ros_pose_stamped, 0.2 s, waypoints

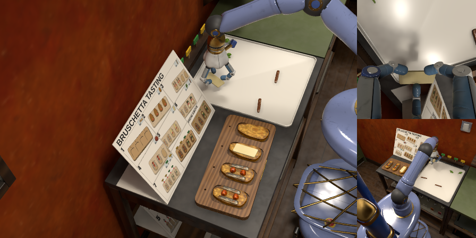R 634 47 78, 1 0 -100, -61 79 -1, 40, tips 0 -28 132, 23 12 132, -27 15 133. Base. Camera 186 1116 1309, 31 -54 -78, -90 -43 -7
pose: {position: {x: 0.6337, y: 0.0467, z: 0.0782}, orientation: {x: -0.325, y: 0.946, z: -0.003, w: 0.006}}
gripper: {position: 0.0402}
thumb: {thumb_x: 0.0000, thumb_y: -0.0276, thumb_z: 0.1317}
index: {index_x: 0.0227, index_y: 0.0121, index_z: 0.1317}
middle: {middle_x: -0.0269, middle_y: 0.0155, middle_z: 0.1331}
base: {forward: 0.0000, left: 0.0000, turn_left: 0.000}

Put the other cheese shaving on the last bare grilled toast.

pose: {position: {x: 0.5731, y: 0.0797, z: 0.0799}, orientation: {x: -0.386, y: 0.922, z: -0.001, w: 0.000}}
gripper: {position: 0.0253}
thumb: {thumb_x: 0.0000, thumb_y: -0.0246, thumb_z: 0.1300}
index: {index_x: 0.0187, index_y: 0.0111, index_z: 0.1297}
middle: {middle_x: -0.0183, middle_y: 0.0104, middle_z: 0.1286}
base: {forward: 0.0001, left: 0.0000, turn_left: 0.000}
